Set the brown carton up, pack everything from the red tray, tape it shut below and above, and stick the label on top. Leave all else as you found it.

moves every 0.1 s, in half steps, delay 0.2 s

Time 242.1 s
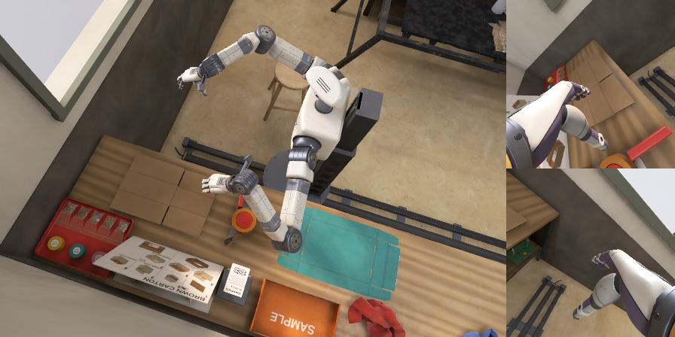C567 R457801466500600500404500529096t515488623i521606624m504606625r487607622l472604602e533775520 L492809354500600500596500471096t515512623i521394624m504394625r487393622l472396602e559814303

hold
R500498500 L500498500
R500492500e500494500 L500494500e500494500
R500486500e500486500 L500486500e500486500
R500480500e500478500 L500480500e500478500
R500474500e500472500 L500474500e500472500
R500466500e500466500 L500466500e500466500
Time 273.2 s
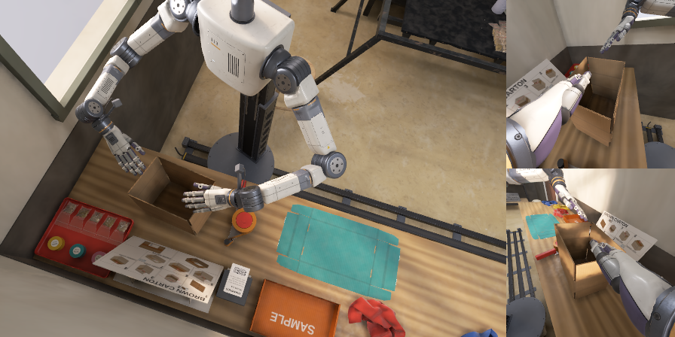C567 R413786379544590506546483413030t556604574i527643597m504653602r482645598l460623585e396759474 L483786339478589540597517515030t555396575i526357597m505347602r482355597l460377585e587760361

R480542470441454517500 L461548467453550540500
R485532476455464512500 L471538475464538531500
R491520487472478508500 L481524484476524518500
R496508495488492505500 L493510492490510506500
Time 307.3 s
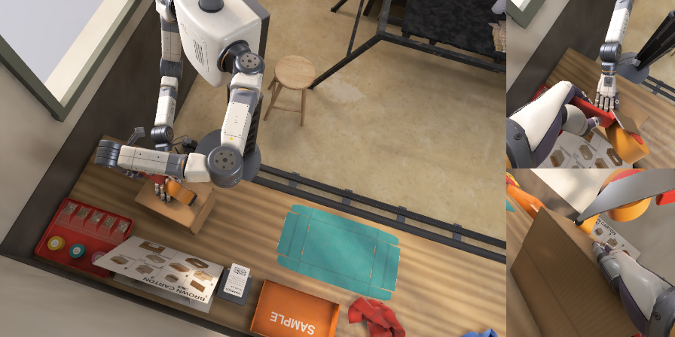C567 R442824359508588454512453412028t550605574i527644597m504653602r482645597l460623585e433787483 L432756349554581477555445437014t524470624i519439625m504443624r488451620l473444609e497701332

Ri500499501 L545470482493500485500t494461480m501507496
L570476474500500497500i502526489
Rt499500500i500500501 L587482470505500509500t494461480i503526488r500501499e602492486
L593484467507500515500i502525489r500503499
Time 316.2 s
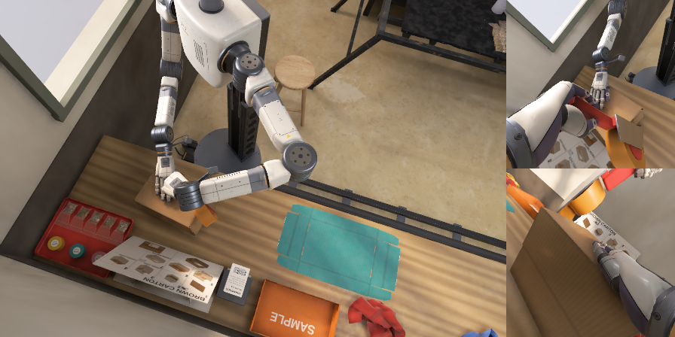C567 R442823359507588454512453413028t551606574i527644597m504653602r482645598l460623585e433788483 L463759334510599499571492430017t513471624i527443625m503437627r487447620l473444609e550705338

Ri500499500m501498502r501500498 L454482508494500487500t511460481i498518492e450484482
Rt503498501i500500499r501501497 L449490512493500485500e442482482
Rt503499500r500502496 L448496516491500484500i497520492m502516491r501500501
Rt502499500i500501498r500503495 L451504516491500484500t502462482i497523491r501500500
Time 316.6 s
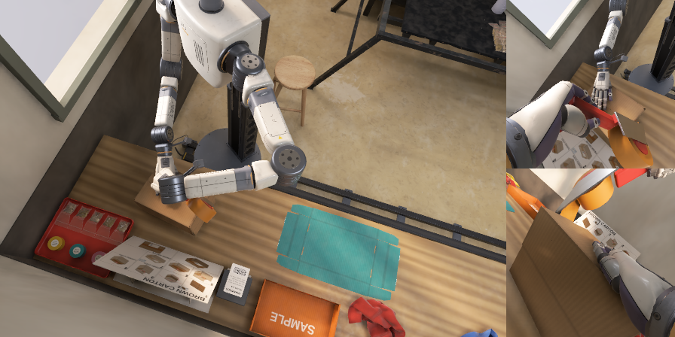C567 R442823359507588453512453413028t550605575i527643598m505653603r483644598l460623585e433787483 L456755335520598494569481430016t519470624i522438626m502440626r487449620l473444609e539703334

Ri499501498r499503494 L451508516491500484500t499463482i498525489m502514492
Ri499501497r499504493 L453514516491498481500t498464483i500528488r500499500
Rt501500500i499501497r499504493 L455516518490498479500t497464483i503529487r500501500
Rt501500500i499501497r500502496 L453516519490500482500
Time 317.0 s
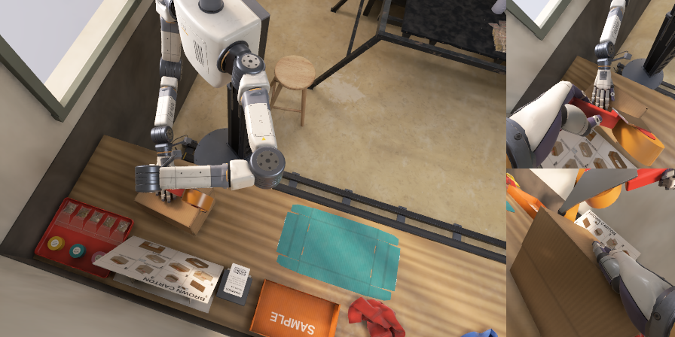C567 R442823359508588454512453413028t550605574i527643598m505653602r482646597l460623585e433787483 L447757338534593487565466432014t522468624i517437626m502441625r488449620l473444609e524701331

Ri499502496m500498503r500501499 L453512522494500487500t496463482i499525489
Ri499502495 L451506523t496463482r500498501
Ri499503494m499498503l500500499 L447502524499498498500e446496504
Ri499503493 L455502521t498462482i504527488m503514492e454494505
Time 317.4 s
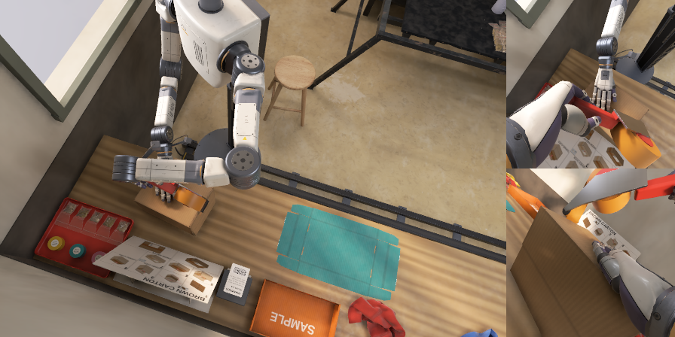C567 R442824359508588454512453412028t551605574i527644597m505653602r482647596l460623585e433787483 L437759343544588482561456434016t519470624i516438625m502440625r488450620l473444609e509700331

Ri500503493m499498502 L466504513e474498504
Ri501501498 L483502504503500503500t497463482e489500502
Ri501498503l500500501 Li500524490m502516492r500503498
Ri500495507
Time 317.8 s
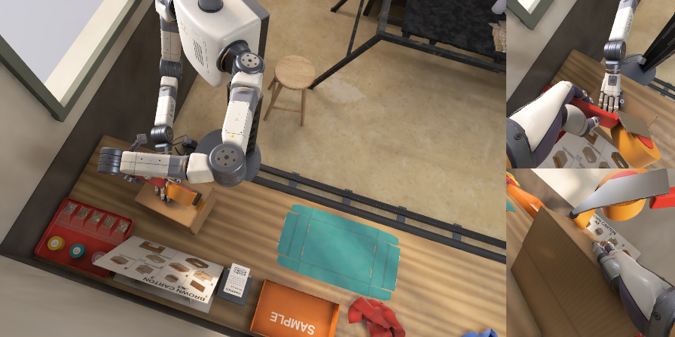C567 R442824359507589454512454412030t551606574i526647591m505654601r482647595l460623584e433787483 L430759346545588482561455434016t517470624i520439626m503439625r488447621l473444609e501699332

Ri500497505 Li499522491r500505498
L499502498
Ri500499501l500500499 L499506498i501523490
Ri501500500m499497503l501500500 L497508497i503525489r501501499
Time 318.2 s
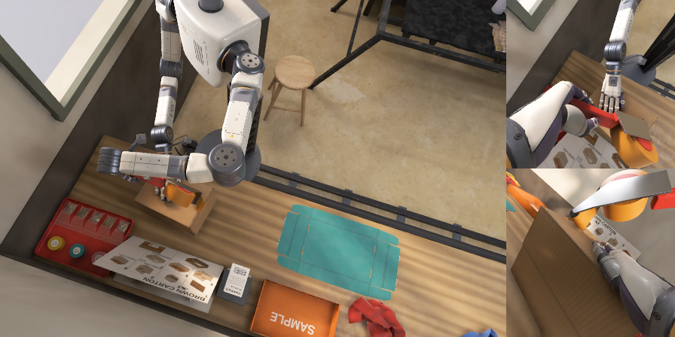C567 R442824359508589454512454412029t551606574i527644596m504654601r482647595l460623585e433787483 L430759346545588482561456434017t515470624i517439625m504439626r487449620l473444609e501699332

L499508496
Ri500499501
Li501523490r501504499
Ri499500500
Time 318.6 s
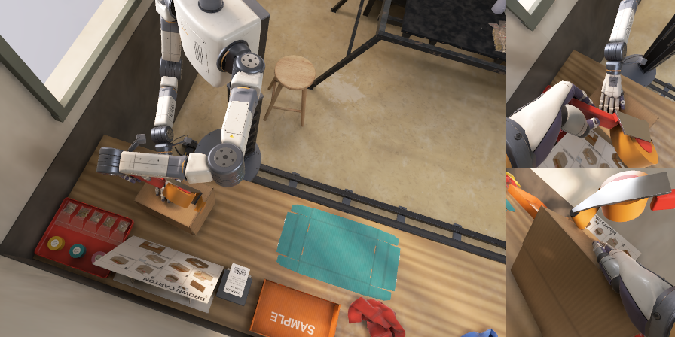C567 R442824359508589454512454412029t551606574i527644596m504654601r482647595l461623585e433787483 L430760347545588482561455434017t514471624i519440625m505439625r488447620l473444609e501699332

Ri500499501m499497504 Lt502461482i499519491r501504498
L501502504498496504500t507459482i493507497m500517491r501506497
Rt501499501i500499501 L506500513495490504500t511458481i494504498
L511498525493482504500i496510496
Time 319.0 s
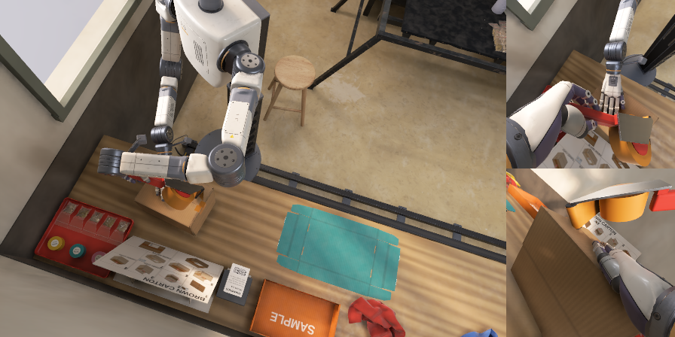C567 R442824359508589454513454412028t551606574i527644596m504654602r482647595l461623585e433787483 L430760347544588482562456435016t508472624i524445624m505438625r488446621l473444609e502699332

Rm499497503 L516496534490476506500i497514494r501506497
Ri500499501 L518496540489474509500t509460482i497516493
L518498540488474508500
Ri499499502 L515496532486478502500t509460482i499518493
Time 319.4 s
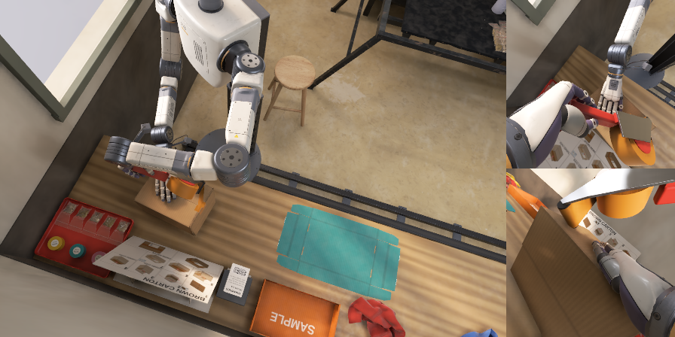C567 R442824359508589454512454412028t551605574i527644596m504653602r482647595l461623585e433787483 L433759354545588482572453449017t511471624i521442625m505438625r488447620l473444609e506698331

L510492523484484490500
L505490512483492477500t508461482i499520492e455474509
Rt501500500i500498502 L498486501481496469500i497520491r500502499e441466514
Rt500500499i500497503 L498484491484498469500
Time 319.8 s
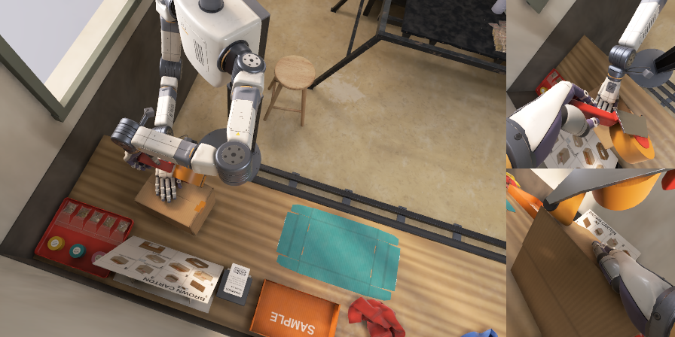C567 R442824359508589454513454412029t551605574i527644597m504653602r482647595l461623585e433787483 L436757360554581478573442464016t516470624i523440626m505439625r488451618l473444609e503694332

L501484483486500472500
Rt500499500i500499501 L508490469491502481500t501460481i499522490m500512495r500499501
Rt502499501 L512496458497500490500
Rt502499501 L512500458t498460481i500524490m500510496
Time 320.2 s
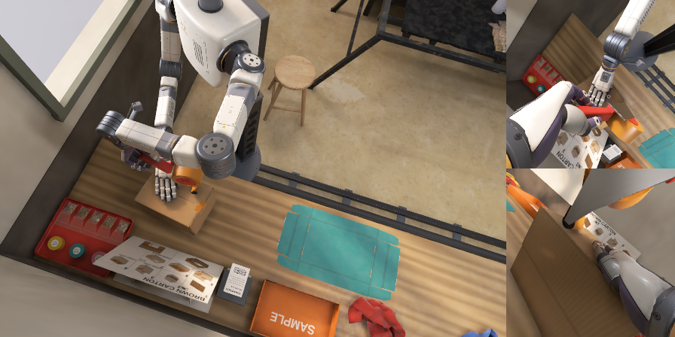C567 R442824359508589454512453412028t549606573i527643597m505653602r482647595l461623585e433787483 L437754356568568471561426471015t521471625i519439625m505443623r488451618l473444609e494690334

L508500467
L503498482499502496500t497460481
Lt498459480i496520492
Li495518493m500512495
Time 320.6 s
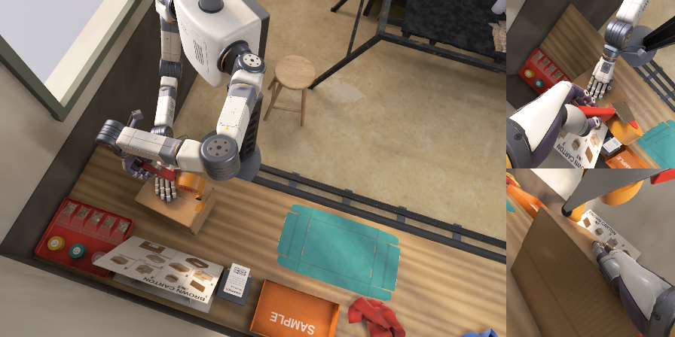C567 R442824359508589454512453412028t550605574i527644597m504653602r482647595l461623585e433787483 L439754350568567471560426471016t518472625i525441625m504441624r488451619l473444609e497691334

hold
Lt502459480i496520491
Ri499498501
Rt501500500 L503498497497502500500
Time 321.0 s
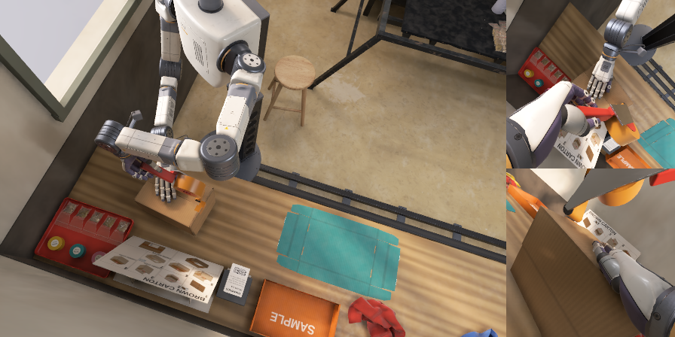C567 R442824359508589454512454412028t550605574i527644597m504653602r482647595l461623585e433787483 L439754350569566470560425471016t516471625i523440625m503441624r488451619l473444609e497691334

L512492495494506505500i499522490
L528484489491510511500
Ri500500501 L550478481489512518500
Ri500500501 L567476471490512522500i492516493
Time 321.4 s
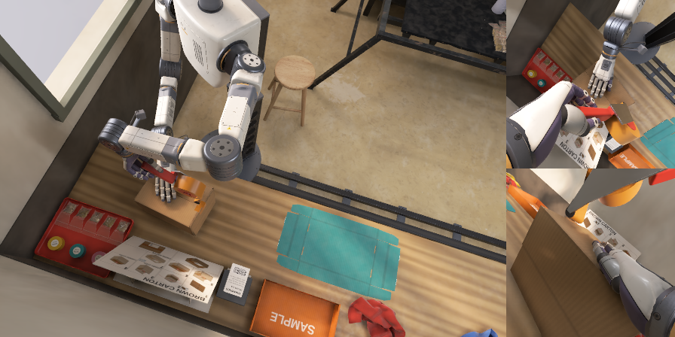C567 R442824359508589454513454412028t551606574i526643596m504653602r482647595l461623585e433787483 L442752349564569465562427471016t516472625i528442625m503440624r488451619l473444609e502690333

Rt500499501 L578480462500506521500i491514494e632510497
Ri500498502 L583488458507502520500t504459480i492516493e641522508
L583500455511500522500i496522491e645534521
Rl499500500 L575512459513500521500
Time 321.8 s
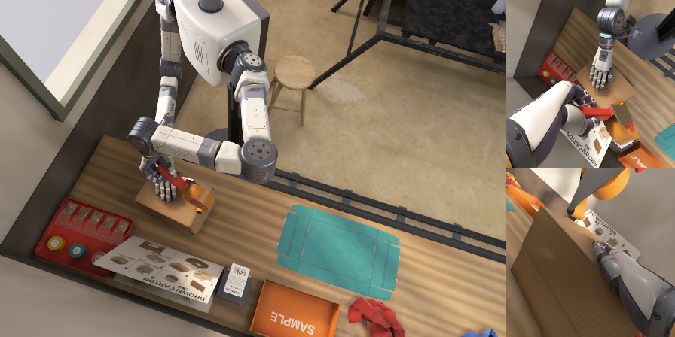C567 R442824359508589454512454412028t550605574i526644596m504653602r482647595l461623585e433787483 L458749341548578461573439469016t515470624i523439625m503440624r488451619l473444609e530692333

Rt501500500i500498502 L563528466513500521500i499524490
Ri500498503 L541540478510500518500t502462481i504527488
Rm500497504 L513544491506500513500
L493538501506500513500t499462481m502512495
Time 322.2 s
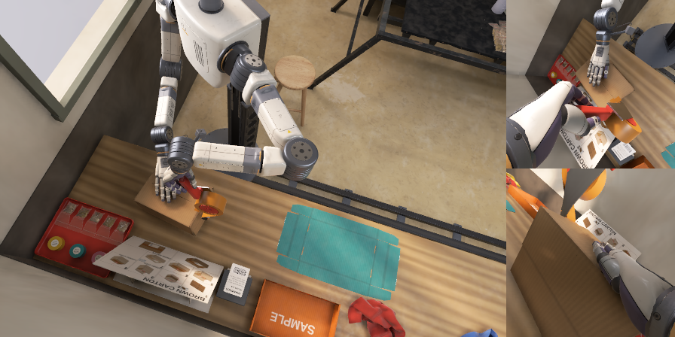C567 R442824359508589454512454412028t550606574i526643597m504653602r482647595l460623585e433787483 L471755335534589468582456464015t518469624i517438625m503441624r488451619l473444609e554702340

Rt501499500i501498502 L483520504510500518500i501526489
L485506505514500525500
L491498502516500534500
Rt501500500 L496498501517500535500t503463482i497522490m500517492
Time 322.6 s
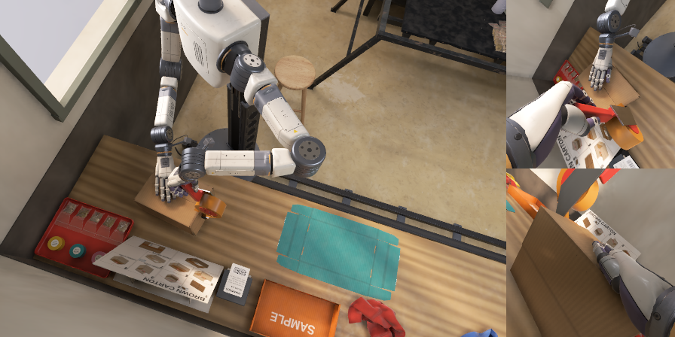C567 R441824359508588454512453412028t550605574i527643597m505653602r482647595l460623585e433787483 L468760336521595475587471461016t514469624i523439626m505437626r488451619l473444609e559704343

L497496500515500529500
Rt502499501 L497496500510500521500t508464483i496521491
Rt501499501
Rm499496503 L494498500
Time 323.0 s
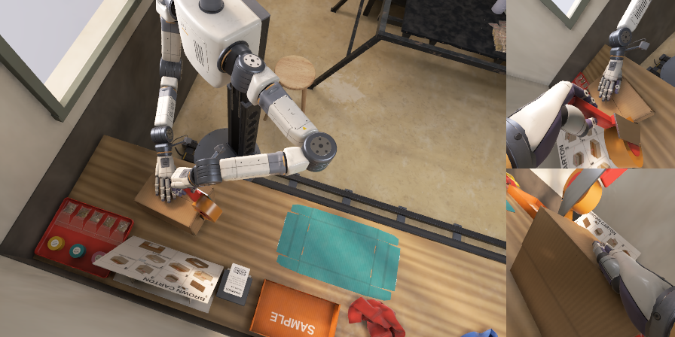C567 R442824359508588454512453412028t550606574i527643597m504653602r482647595l460623585e433787483 L468760337501599484591493459016t509469623i523440626m505436627r488449620l473444609e567707349

L494498500503500503500t511463483i496520491m500519490r500503499
Rt501500500m499497502
L494498502t512463483m500520490
Ri500499501m499496504 L491498505
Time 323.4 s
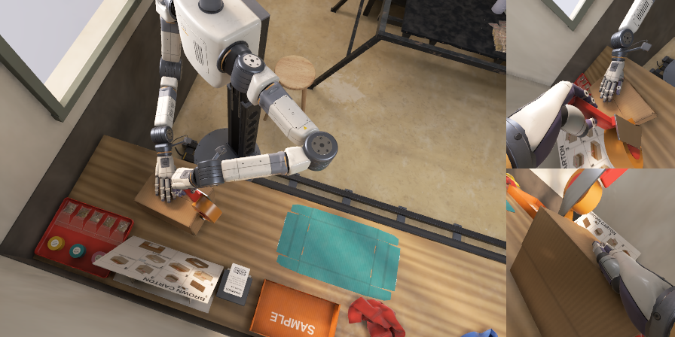C567 R442824359508588454512453412028t550605574i527643597m504653602r482647595l460623585e433787483 L468760336501599484591493460016t510469623i522440626m504436627r487449620l473444609e567707349

L490498503t513462482i499522490r501500500
L488498505
Ri500499502 L490498503
Lt511461481i490518492m501519489
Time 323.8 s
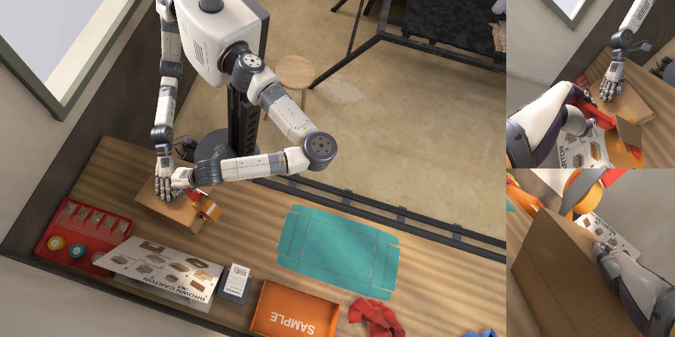C567 R442824359508588454512453412028t551605574i527643597m504653602r482647595l460623585e433787483 L467760337501599484591493460016t512470624i530442625m504437627r488450620l473444609e566707348

Rm500496505 L496498501t512460481r500502499
Ri500499501 Li491519491
Ri500499502
Rm500497504 Li499522490m502518490r500499501
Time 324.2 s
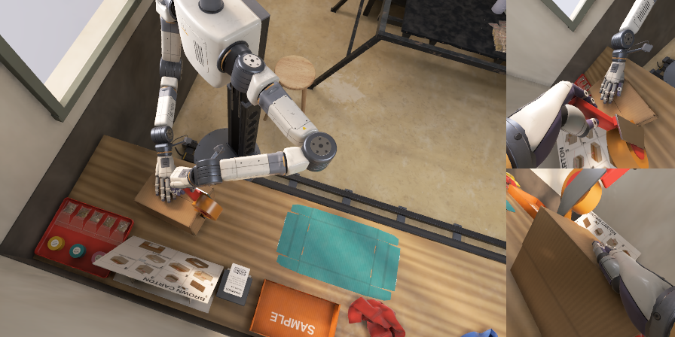C567 R442824359508588454512453412028t551606574i527644597m504653602r482647595l460623585e433787483 L466760337501599484591493460017t513471624i521440625m503437626r488451619l473444609e566707348

Ri500499501m501498503 L493498501
L491498502
Ri500498502 L490498503
Ri500499500 L490498503r500499500
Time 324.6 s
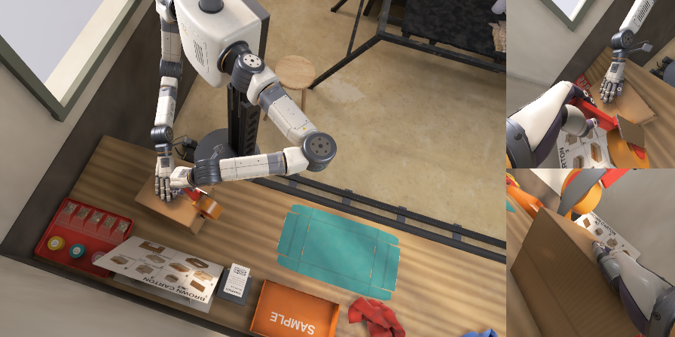C567 R442824359508588454512453413028t551606574i527643598m504653602r482647595l460623585e433787483 L466760337501599484591493460017t513471624i521441625m503438626r488450620l473444609e566707348

hold
hold
Ri501500499 L490488503501498504500t513459480r500502499
Ri501500499 L484480503501496502500
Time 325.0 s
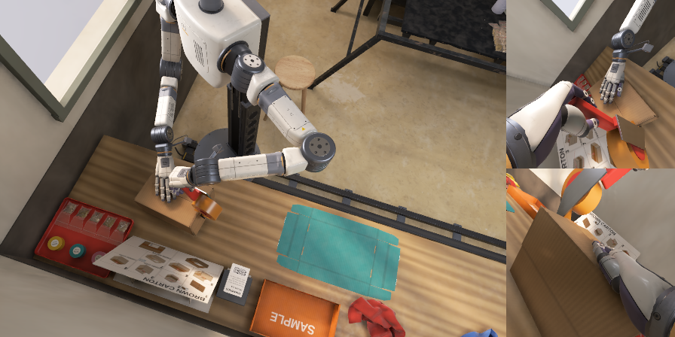C567 R442824359508588454512453413028t551605574i527643598m504653603r482647595l460623585e433787483 L465760338501599484591492460017t513471624i521441625m503438626r488449620l473444609e565707347

Ri501500498 L477472507500494500500
Ri501501497 L471468509497492497500r500499500
Ri501501496 L462472514496494493500
Ri501502495 L455482518494498490500
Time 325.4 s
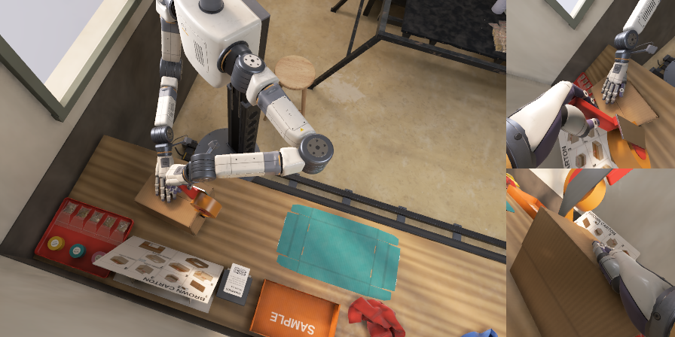C567 R442824359508588454512453413028t551606574i527643598m504653603r482647595l460623585e433788483 L462756338506598482592488464017t514472624i521441625m503438626r488450619l473444609e561705344

Ri501502495m501497502 L449492520494500487500r500502500e434470467
Ri499500500 L449498520494500487500
Ri499500502m501498501 L450504522494498487500
Rm500498502 L453510522493498485500r500497501
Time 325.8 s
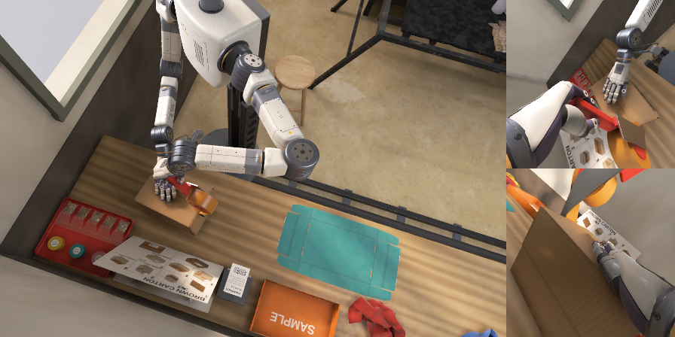C567 R442824359508589454512454412029t551606574i528645593m504653602r482647595l460623585e433787483 L454754342519595476590474465017t514472624i521441625m503439626r488450620l473444609e547699337

Ri500499503m500497503 L455514521491500484500
L455518521491500484500
L452516521492500488500r500501500
Rt501499501 L450510522496500493500r501503499
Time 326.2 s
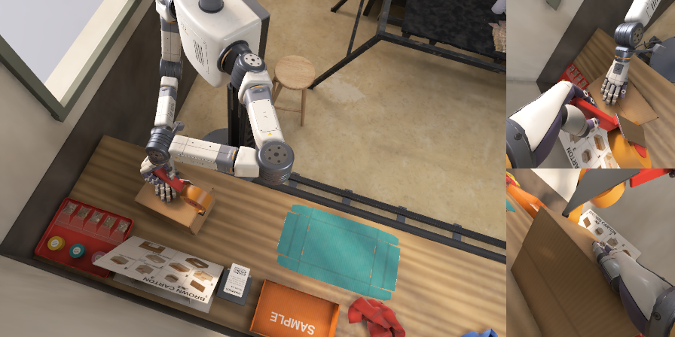C567 R442824359508589455512454412028t551606574i527645596m504653601r482647595l460623585e433787483 L446757346533589469585457468017t515472624i521441625m503439626r488448621l473444609e528695332

Ri500498502m500497504 L446504523e438488498
L446502523r500500499e450490501
L458504518e464494502
Ri500499500 L471506512e477498501
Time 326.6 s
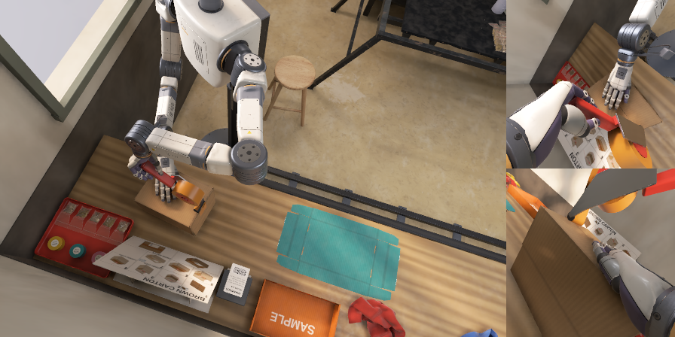C567 R442824359508589454512454412029t551605574i527644597m505653601r482647595l460623585e433787483 L436758351538586466582452469017t515472624i521441625m503439626r488450620l473444609e513691332

Rm500498503 L485504505m502517490r500501500
hold
Ri499498502
Ri499500500
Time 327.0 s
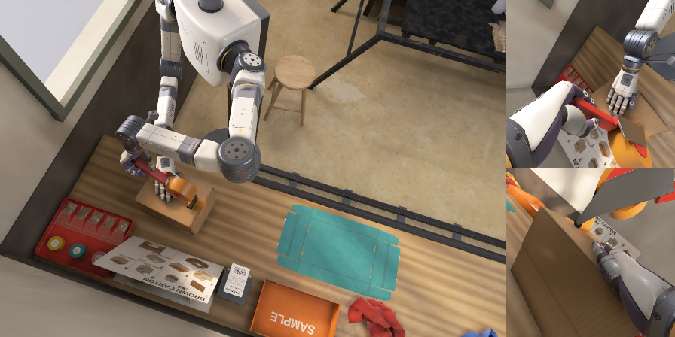C567 R442824359508589454512454412029t551605574i527644596m505654602r482647595l460623585e433787483 L432758353538586466582452469017t515472624i521441625m502439625r488449620l473444609e508691332

R500516503m500498502
R498504504e495502504
R502490509504500502500t501500500i500500501e492502509
R515480527507506502500m500497503e511508525
R529474549510514502500t502500500m500499502e532514544
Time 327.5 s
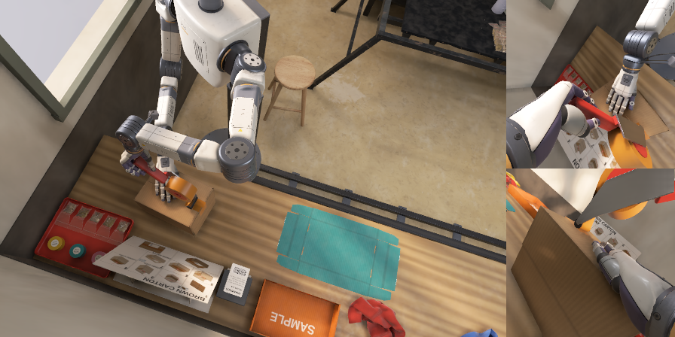C567 R442823359507589455512455412029t551605575i526644596m505654602r482647595l460623585e432787484 L432758353538586467582452469017t515472624i521441625m502439625r488450620l473444609e508691332

R540478568514518501500t503499500m500501499e557516557 L500504500
R544484576514520501500t503499500e568512560 L495504504
R540494574514522501500m500502497e565506557 L478504511
R532504559513520502500m500503496e562502547 L460506518501502504500
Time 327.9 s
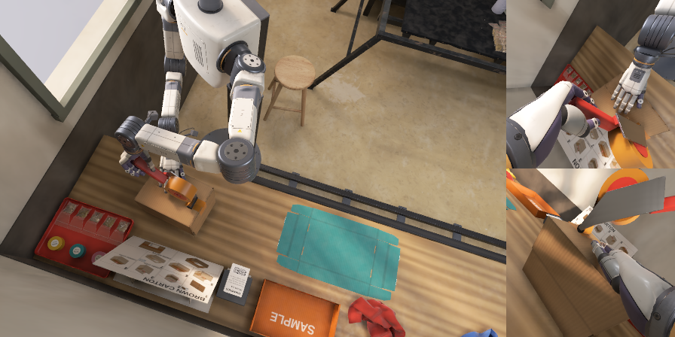C567 R448818371502593462503462408029t554604575i526644597m505652604r482647595l460623585e443790495 L431758353538586467582452469017t515472624i521441625m502439625r488450620l473444609e507691332

R519522534508514501500m500503496 L447506524
R506534510504508499500e516500510 L443504528
R500532500503504500500e493500501 L443504528502500506500
R499526498m499496504e486500499 L443506528t509459480m503518490
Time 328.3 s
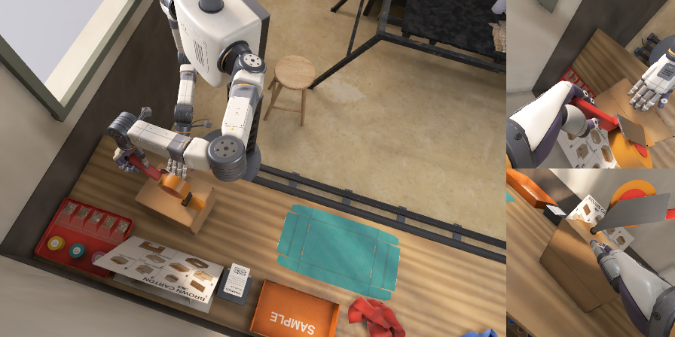C567 R454820382497595468491468406030t555604575i526644597m505654602r482647595l460623585e452790502 L423758357538586466581451468017t515472624i521441625m502439625r488450620l473444609e496690334

R497522500m499495505r500499501e489500496 L443506526
Rm498495505e493502495 L441504524
Ri501498503m498495505 L443504523m501517491
Ri501497503m498494505r500498502 L443506526
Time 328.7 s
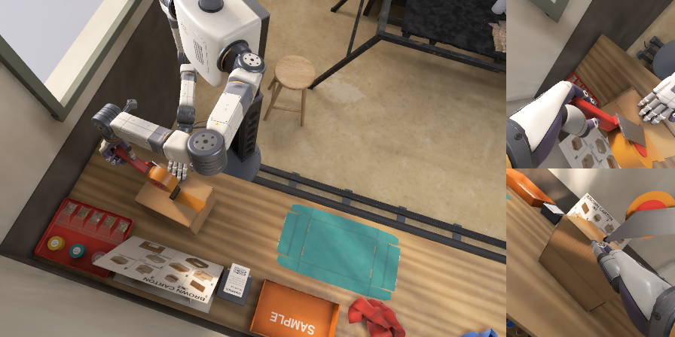C567 R454822382496594466490465407032t555604575i526646594m505656599r482648594l460623585e451790503 L411758363538586466581452468017t515472624i521441625m504439625r488450620l473444609e484689338

Ri501498503r500497503 L441506527
Rm498495504r500496504 L443504526e451504526
Ri501496504m498496503r500495505 L443504526501500504500e457502527
Rm498492507r500496505 L443504526e452504531
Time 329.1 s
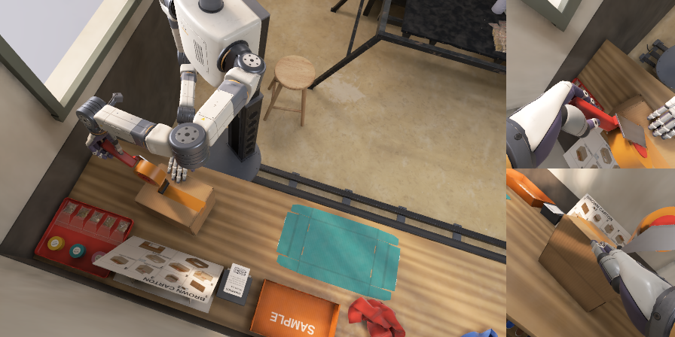C567 R454822382496594466491465407032t555604575i527646593m505656597r482647594l460623585e451790503 L399758369538586467581452468017t515472624i521441625m503439625r488450620l473444609e472690344

Rm498494507r500496504 L446504523499500498500e449506536
R498516501i500494506m498494507r500496505 L450506522495500491500e446506544
Ri500495505m498494508 L459506517491500484500e441506554
Ri500493508r500495506 L469504513488500476500e440504562
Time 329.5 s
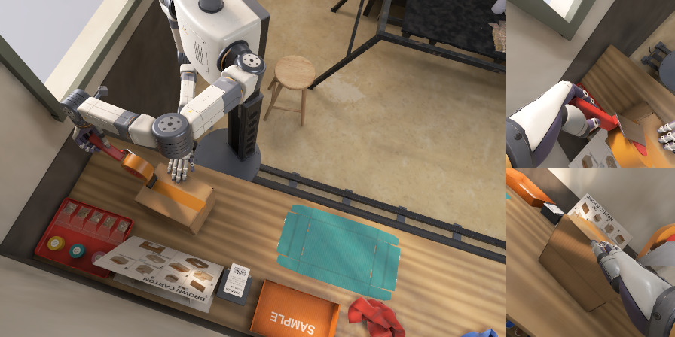C567 R454822381496594466491466407032t555604575i527646594m504656597r482647594l460623585e451790503 L388758374541584465580449468017t516471624i521440625m502440625r488450620l473444609e459691353

Ri500492508m498493508 L477502510482500470500t503460481i499524489
Ri500492509m498493508r500495506 L482504507481500469500t497462482m502512493
Ri500494506m498493508r500495506 L484516512489500478500e458538555
Ri500492508m498493508r500494507 L486528512495500488500t488466484m502507496e475548532
